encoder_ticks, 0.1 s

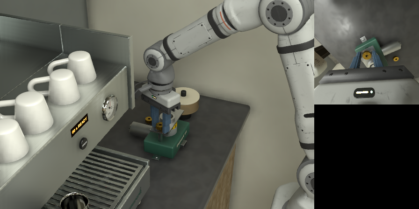R joints 12 17 111 0 52 -77, 517 -95 100, 0 0 -100, 91 -42 0, 34. Torso joints 502. Base. Camera 121 906 864, 32 -78 -54, -93 -37 0
2182,2242,3315,2047,2636,1174,34,502,0,0,2048

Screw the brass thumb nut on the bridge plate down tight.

2182,2241,3316,2046,2636,839,34,502,0,0,2048
